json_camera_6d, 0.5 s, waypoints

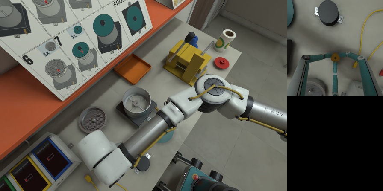R -146 275 632, -5 45 89, -79 53 -31, 25, tips 0 -19 198, 17 10 199, -15 9 199. Camera 725, 5 -45 -89
{"arm": {"position": [-0.146, 0.275, 0.632], "rotation": [0.613, 0.719, -0.328, -0.789, 0.531, -0.310], "gripper": 0.025, "thumb": [0.000, -0.019, 0.198], "index": [0.017, 0.010, 0.199], "middle": [-0.015, 0.009, 0.199]}}

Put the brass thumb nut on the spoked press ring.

{"arm": {"position": [-0.119, 0.201, 0.606], "rotation": [0.811, 0.540, -0.225, -0.583, 0.711, -0.393], "gripper": 0.010, "thumb": [0.000, -0.002, 0.192], "index": [-0.008, -0.005, 0.188], "middle": [0.009, -0.005, 0.188]}}
